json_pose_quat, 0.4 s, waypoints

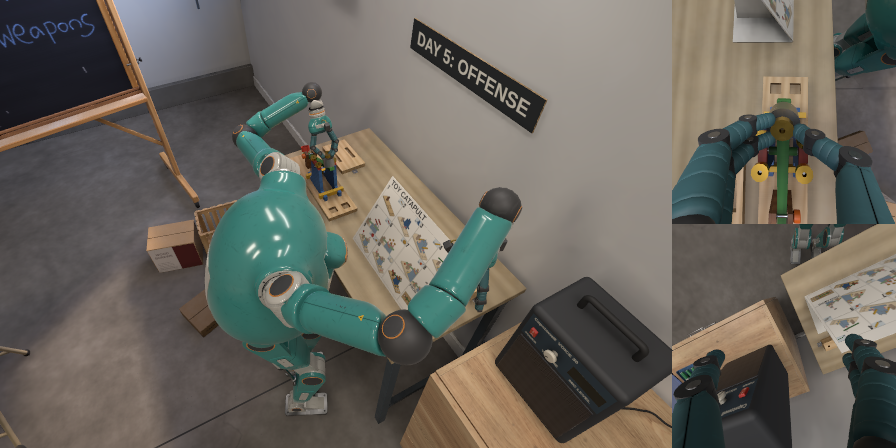R 453 -239 429, 0 0 -100, 0 100 0, 126, tips 0 -75 146, 12 74 147, -12 74 147. L 176 498 223, 18 -38 -91, -94 -33 -4, 18, tips 0 18 145, 12 -17 146, -12 -16 146. Base. Camera 105 -731 1204, 6 66 -75, 100 -9 -1
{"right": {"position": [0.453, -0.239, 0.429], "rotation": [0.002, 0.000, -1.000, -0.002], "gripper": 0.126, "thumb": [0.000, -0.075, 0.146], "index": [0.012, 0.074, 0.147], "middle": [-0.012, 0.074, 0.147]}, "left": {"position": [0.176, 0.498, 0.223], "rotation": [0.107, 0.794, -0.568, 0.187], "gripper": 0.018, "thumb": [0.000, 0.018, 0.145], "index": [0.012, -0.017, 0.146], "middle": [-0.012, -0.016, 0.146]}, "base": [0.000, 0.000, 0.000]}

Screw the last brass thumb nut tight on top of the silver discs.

{"left": {"rotation": [0.118, 0.826, -0.520, 0.181], "gripper": 0.020, "thumb": [0.000, 0.020, 0.145], "index": [0.012, -0.019, 0.146], "middle": [-0.012, -0.018, 0.146]}}
